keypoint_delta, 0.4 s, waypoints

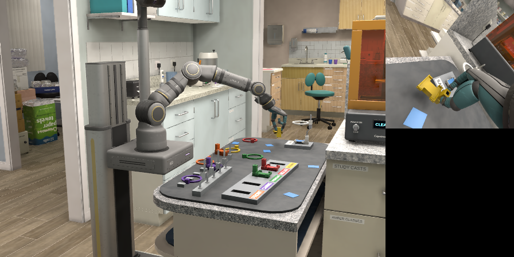R 398 392 1955, 0 100 0, 100 0 -3, 4, tips 13 27 104, 13 50 105, 6 37 54. Base. Camera 481, 0 19 98, 100 1 0

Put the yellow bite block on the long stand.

R483496439507500506495500492t501512496i502488496m500501498 B500500500
